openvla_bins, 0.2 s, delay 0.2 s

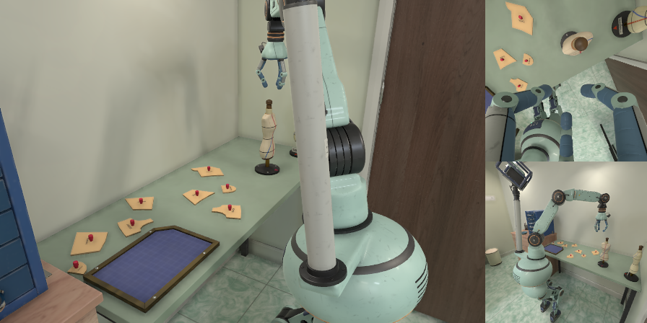R 116 -284 1317, 0 92 40, 100 0 -1, 47, tips 0 -31 146, 28 16 147, -27 16 147. Base. Camera 631, 0 -92 -39

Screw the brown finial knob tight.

128 128 128 128 128 128 84 128 128 128 128 128 128 128 128 128 128 128 128
